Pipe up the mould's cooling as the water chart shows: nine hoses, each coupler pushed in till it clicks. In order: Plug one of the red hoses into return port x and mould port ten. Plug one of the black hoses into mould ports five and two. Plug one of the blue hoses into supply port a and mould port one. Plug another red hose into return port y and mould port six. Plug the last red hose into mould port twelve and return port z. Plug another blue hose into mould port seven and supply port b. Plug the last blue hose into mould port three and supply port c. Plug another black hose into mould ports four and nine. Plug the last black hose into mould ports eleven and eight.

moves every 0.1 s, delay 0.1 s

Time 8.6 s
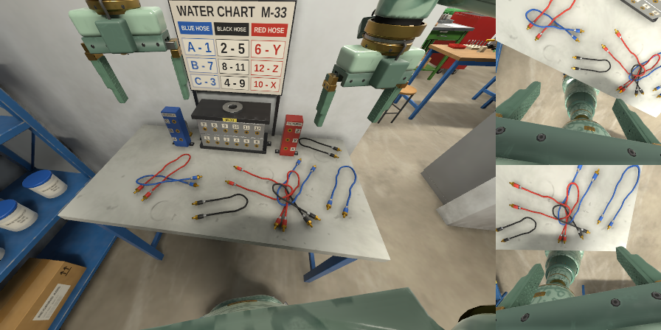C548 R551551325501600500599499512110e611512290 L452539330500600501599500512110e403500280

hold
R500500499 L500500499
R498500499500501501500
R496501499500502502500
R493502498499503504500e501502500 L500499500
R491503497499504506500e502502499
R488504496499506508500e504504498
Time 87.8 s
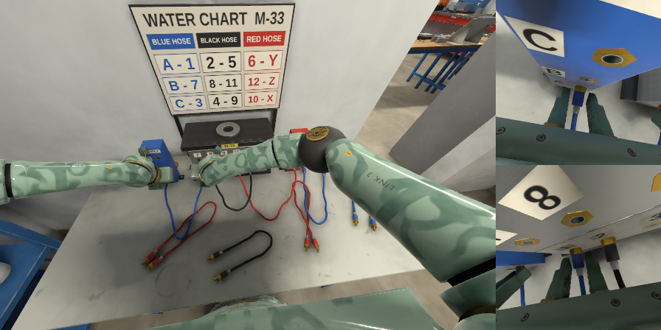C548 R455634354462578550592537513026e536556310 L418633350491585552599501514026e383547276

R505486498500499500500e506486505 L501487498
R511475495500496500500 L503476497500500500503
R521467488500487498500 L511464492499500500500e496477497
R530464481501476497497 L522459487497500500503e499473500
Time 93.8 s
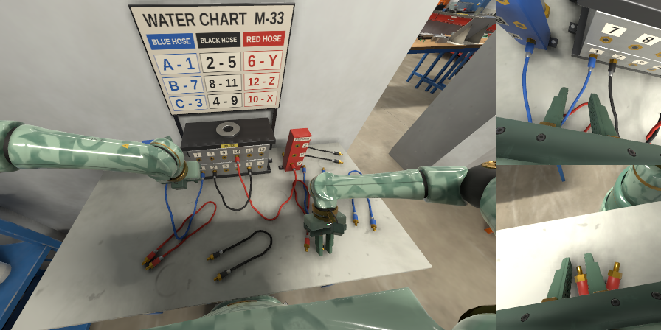C548 R561644285512582444402500480024e611562291 L449614335494590542599500513032e393533285

R500492501
R499484504500500500505e501488504
R496480513
R493481521
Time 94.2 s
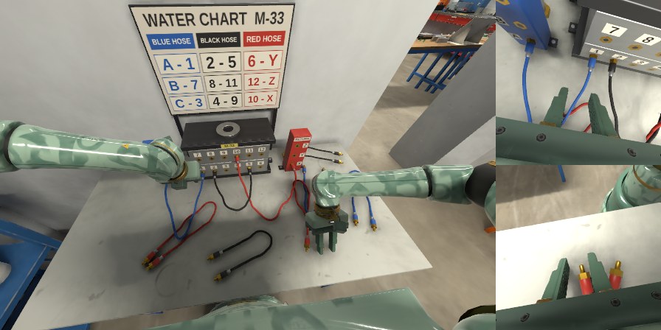C548 R562641286512582444402500480029e612560292 L449614335494590542599500513032e393533285

R493486521
R495492516
R497496509 L500499499
R499499503500500500503
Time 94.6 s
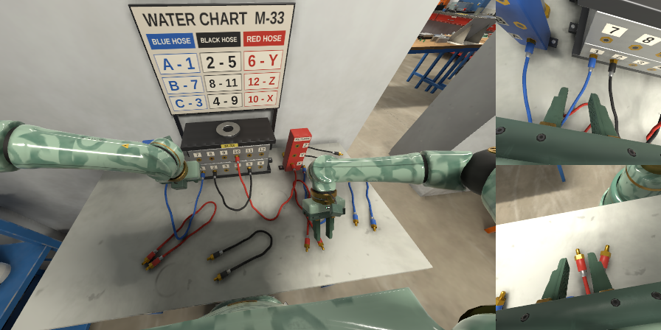C548 R559635294512582444402500480029e609556295 L449614335494590542599500513032e393533285

hold
hold
hold
R500499499500500500503
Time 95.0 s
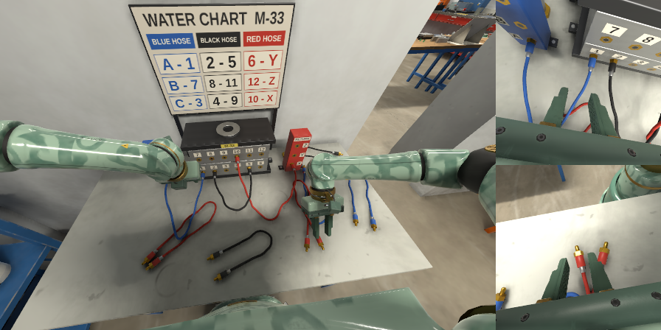C548 R559635295512582444402500480029e609556296 L449614335494590542599500513032e393533285

hold
hold
R500500500
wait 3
R500503498503499500500
R500506497505498501500
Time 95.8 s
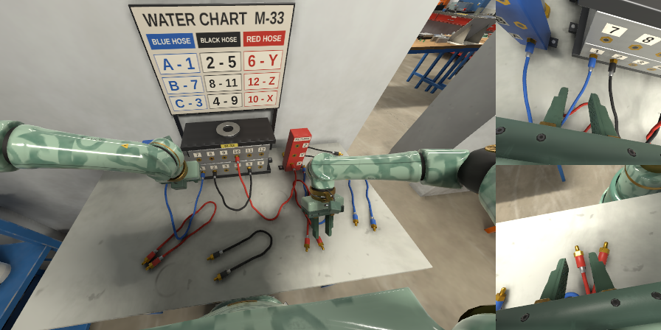C548 R559635295512582444402500480032e609556296 L449614335494590542599500513032e393533285

R501512497506497501500
R501517498505497501500
R500517499503498501500
R500513500
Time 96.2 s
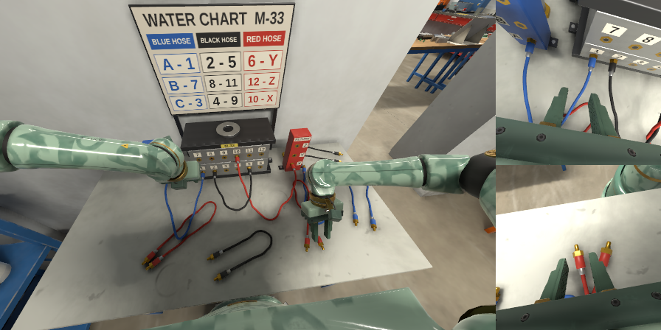C548 R559640294513586450403501476032e610559295 L449614335494590542599500513032e393533285

R500508500
R500505500
hold
hold
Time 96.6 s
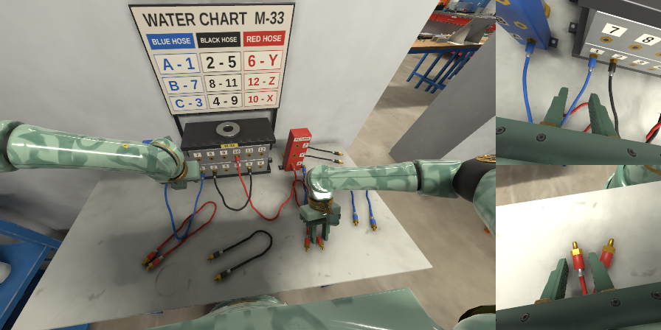C548 R559644294513586451403500475032e609561294 L449614335494590542599500513032e393533285

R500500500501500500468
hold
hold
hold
